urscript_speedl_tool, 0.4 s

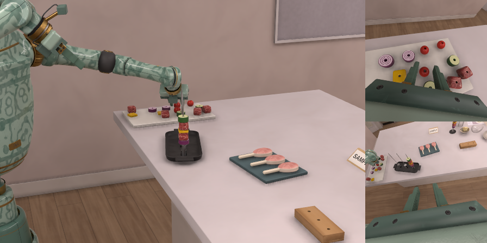R -293 343 1559, 66 70 27, 38 -1 -92, 34. L -30 676 2279, 10 71 70, 99 0 -15, 36. Base. Camera 734, 0 32 95, 100 1 0

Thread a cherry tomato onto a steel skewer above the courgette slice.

speedl(in_tool([0.000, 0.000, 0.000, 0.00, 0.00, 0.00]), a=5) # right
rq_move(176) # right
speedl(in_tool([-0.016, -0.001, 0.015, 0.00, 0.00, 0.00]), a=5) # left
rq_move(172) # left
set_base([0.000, 0.000, 0.000])
